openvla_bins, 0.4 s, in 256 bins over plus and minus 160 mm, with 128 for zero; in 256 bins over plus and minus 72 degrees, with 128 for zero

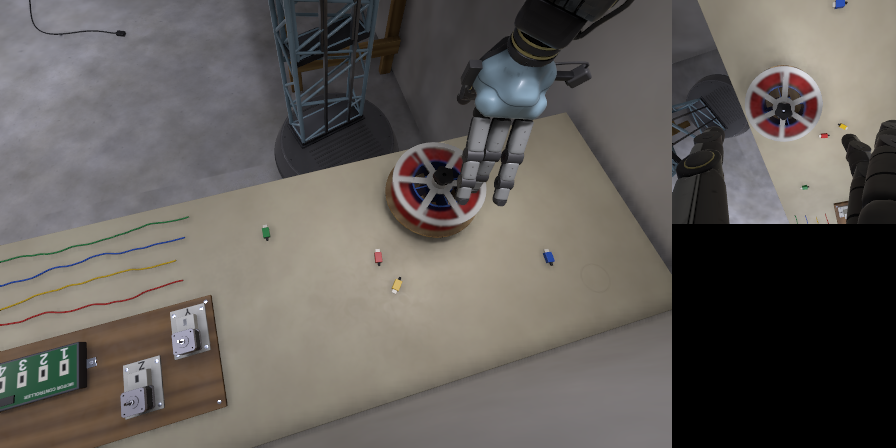R 236 -154 564, -3 35 93, -5 93 -36, 152, tips 0 -93 176, 30 123 159, 0 91 178, -30 124 157. Base. Camera 726, 2 -35 -94

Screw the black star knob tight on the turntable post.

done
